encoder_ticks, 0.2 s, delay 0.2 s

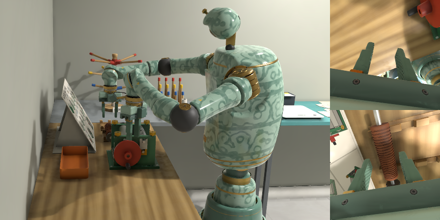R joints 84 49 -82 68 -128 100 71, 571 -393 113, 0 0 -100, -99 -11 0, 50. L joints 77 42 -64 110 127 -133 -105, 465 197 195, 1 -1 -100, -58 -81 0, 40. Torso joints 311. Base. Camera 503 1817 708, -9 -97 -25, -100 8 5
3002,2608,1110,2825,590,3189,2861,50,2925,2530,1317,3296,3496,539,858,40,311,0,0,2048

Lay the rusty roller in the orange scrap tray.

2982,2596,1114,2825,586,3171,2888,50,2927,2528,1316,3292,3497,538,857,40,311,0,0,2048
